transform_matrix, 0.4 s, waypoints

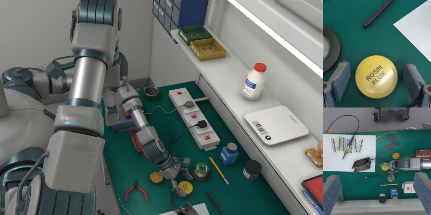R 258 -180 1353, 0 0 -100, 0 100 0, 96. L 566 -127 778, 50 -49 -71, -70 -71 0, 75. Base. Camera 172 -656 1812, 31 66 -69, 93 -36 8
right matrix: -1.000 0.000 -0.002 0.258 0.000 1.000 0.002 -0.180 0.002 0.002 -1.000 1.353; gripper: 0.096
left matrix: 0.506 -0.702 0.502 0.566 -0.498 -0.713 -0.494 -0.127 0.704 0.000 -0.710 0.778; gripper: 0.075
base: 0.000 0.000 0.000

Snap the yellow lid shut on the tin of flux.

right matrix: -1.000 0.000 -0.001 0.258 0.000 1.000 0.001 -0.179 0.001 0.001 -1.000 1.353
left matrix: 0.507 -0.697 0.507 0.566 -0.490 -0.717 -0.496 -0.127 0.709 0.003 -0.705 0.778; gripper: 0.032
